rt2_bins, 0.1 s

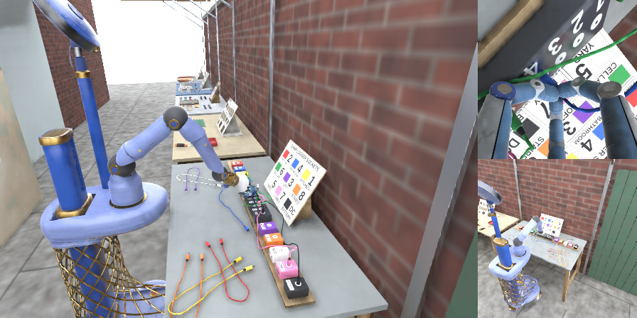R 653 44 920, 71 35 -60, 53 29 80, 0, tips 0 -6 130, 8 3 134, -8 3 134. Base. Camera 344 -1199 1618, 17 91 -38, 98 -19 -2

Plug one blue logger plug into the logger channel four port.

0 128 128 128 128 129 128 245 128 128 128 128 128 128 128 128 128 128 128 128
